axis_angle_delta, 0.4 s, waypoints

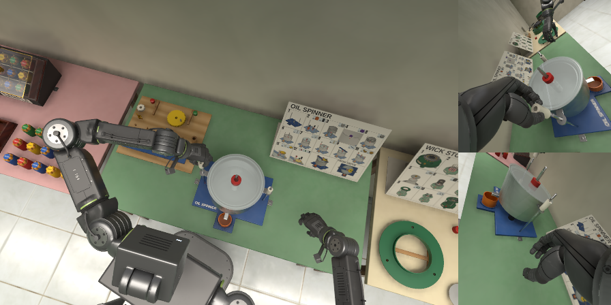R 424 -329 969, 0 0 -100, 49 87 0, 28, tips 13 19 104, 18 60 106, 3 60 105, -11 60 102, -23 62 92. L 409 117 1088, 1 0 -100, -56 83 0, 12, tips 12 -25 105, 20 -48 106, 6 -52 105, -8 -35 47, -18 -35 42. Base. Camera 159 -106 2055, 33 15 -93, 50 -86 3

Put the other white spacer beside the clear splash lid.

right position: 0.0 0.0 0.0; thumb: 0.0 0.0 0.0; index: 0.0 0.0 0.0; middle: 0.0 0.0 0.0; ring: 0.0 0.0 0.0; little: -0.1 0.1 0.0
left position: -0.1 -0.1 -2.6; rotation: 0.02 1.00 -0.01 1.0; gripper: 0.0; thumb: 0.1 -1.0 -0.2; index: -0.1 0.6 -0.2; middle: 0.0 0.3 -0.1; ring: 0.0 0.0 0.0; little: 0.0 0.0 0.0
base: 0.0 0.0 0.0
